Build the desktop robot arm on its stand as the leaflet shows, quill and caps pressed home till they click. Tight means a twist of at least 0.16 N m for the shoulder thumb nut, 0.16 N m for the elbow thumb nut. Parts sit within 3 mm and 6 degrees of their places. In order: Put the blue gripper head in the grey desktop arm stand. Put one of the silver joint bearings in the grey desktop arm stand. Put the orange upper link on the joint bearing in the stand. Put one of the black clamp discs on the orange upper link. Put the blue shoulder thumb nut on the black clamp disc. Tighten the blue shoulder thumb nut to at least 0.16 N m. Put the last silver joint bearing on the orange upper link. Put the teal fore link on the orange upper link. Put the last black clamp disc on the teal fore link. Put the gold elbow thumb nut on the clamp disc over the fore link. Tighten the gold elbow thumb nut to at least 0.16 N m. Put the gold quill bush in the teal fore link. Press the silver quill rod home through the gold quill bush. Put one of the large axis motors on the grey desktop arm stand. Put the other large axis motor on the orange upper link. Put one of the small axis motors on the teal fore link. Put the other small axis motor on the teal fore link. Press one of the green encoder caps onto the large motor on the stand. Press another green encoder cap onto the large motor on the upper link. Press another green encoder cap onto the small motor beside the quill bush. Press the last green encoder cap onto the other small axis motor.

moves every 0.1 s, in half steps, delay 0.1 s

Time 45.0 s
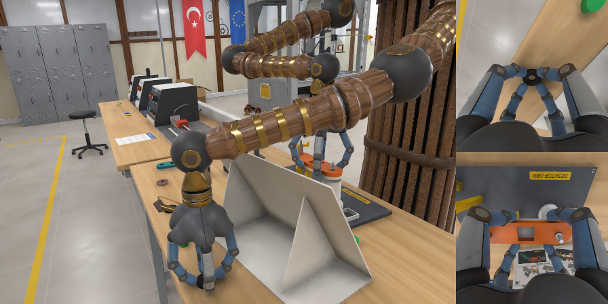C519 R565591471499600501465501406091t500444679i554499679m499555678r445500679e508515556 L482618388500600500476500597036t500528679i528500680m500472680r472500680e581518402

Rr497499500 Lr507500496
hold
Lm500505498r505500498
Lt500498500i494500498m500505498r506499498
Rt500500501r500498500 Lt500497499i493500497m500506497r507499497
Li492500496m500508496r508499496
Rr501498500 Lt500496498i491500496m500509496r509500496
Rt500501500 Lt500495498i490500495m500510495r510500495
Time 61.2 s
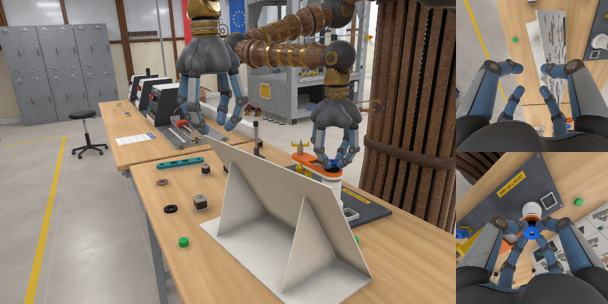C519 R571583458500600500414500450030t500475679i524500679m500526679r474500678e510506541 L490541419500600500544500590057t500539679i539500679m500462679r461500679e588479385

R500502502500596502500
R500502502498596500500e508538514
R500502502498586500500
R500502502500570502500
R500502502500544502500
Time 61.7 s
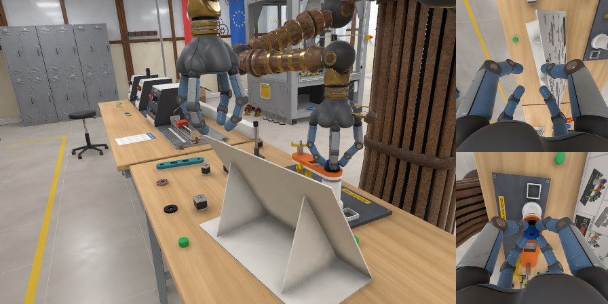C519 R571583458500600500406500535030t500475679i524500679m500526679r474500678e512515544 L490541419500600500544500590057t500539679i539500679m500462679r461500679e588479385

R500502502500518500500t500509495i489501495
hold
hold
R502498502
hold
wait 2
